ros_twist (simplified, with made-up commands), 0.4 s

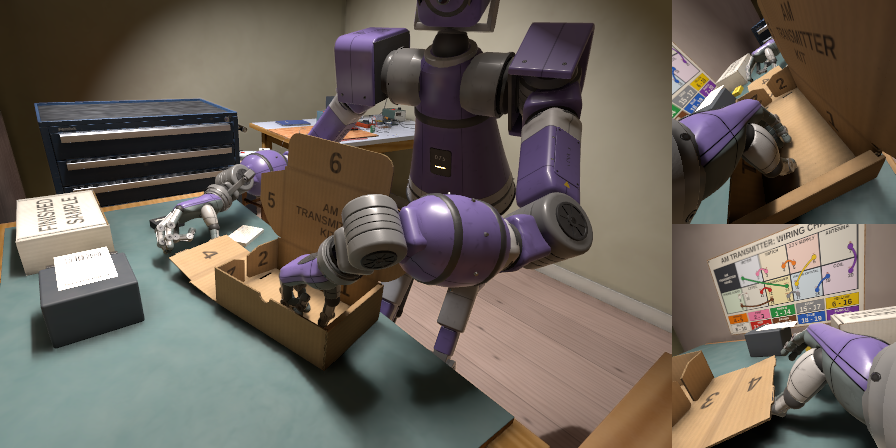R 525 -293 45, 50 62 -61, 87 -37 33, 75, tips 15 1 125, 23 92 125, 6 92 125, -10 40 66. L 527 18 39, -8 -4 -100, 0 100 -4, 26, tips 15 -26 124, 24 -67 125, 6 -67 126, -10 -40 66. Base. Camera 917 334 419, -74 -53 -41, -60 80 5

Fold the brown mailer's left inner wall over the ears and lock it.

right_twist: {linear: {x: 0.000, y: 0.000, z: 0.000}, angular: {x: 0.00, y: 0.00, z: 0.00}}
right_gripper: {position: 0.075}
right_thumb: {thumb_x: 0.000, thumb_y: 0.000, thumb_z: 0.000}
right_index: {index_x: 0.000, index_y: 0.000, index_z: 0.000}
right_middle: {middle_x: 0.000, middle_y: 0.000, middle_z: 0.000}
right_ring: {ring_x: 0.000, ring_y: 0.000, ring_z: 0.000}
left_twist: {linear: {x: -0.003, y: 0.005, z: -0.035}, angular: {x: 0.01, y: 0.00, z: 0.03}}
left_gripper: {position: 0.026}
left_thumb: {thumb_x: 0.000, thumb_y: 0.000, thumb_z: 0.000}
left_index: {index_x: 0.000, index_y: 0.000, index_z: 0.000}
left_middle: {middle_x: 0.000, middle_y: 0.000, middle_z: 0.000}
left_ring: {ring_x: 0.000, ring_y: 0.000, ring_z: 0.000}
cmd_vel: {linear: {x: 0.000, y: 0.000}, angular: {z: 0.000}}
